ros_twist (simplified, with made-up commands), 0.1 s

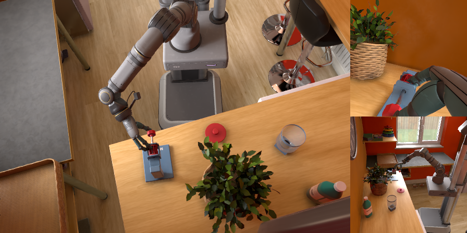R 541 -142 128, 14 59 -79, 98 5 21, 67, tips 13 0 106, 18 81 107, 3 79 105. Camera 894 36 1124, -40 -7 -91, 0 100 -8

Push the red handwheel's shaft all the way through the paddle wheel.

twist: {linear: {x: 0.017, y: 0.001, z: 0.003}, angular: {x: 0.02, y: 0.04, z: -0.08}}
gripper: {position: 0.037}
thumb: {thumb_x: 0.000, thumb_y: 0.000, thumb_z: 0.000}
index: {index_x: 0.000, index_y: -0.016, index_z: 0.001}
middle: {middle_x: 0.000, middle_y: -0.023, middle_z: -0.005}
